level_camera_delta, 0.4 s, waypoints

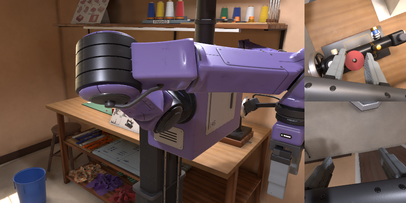R 265 291 442, 0 100 0, 65 0 76, 94. L 433 303 1431, -41 90 -14, -34 0 94, 40. Base. Camera 1445, 0 29 96, 100 -1 0

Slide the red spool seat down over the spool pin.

L500508500500500500490 B500500500
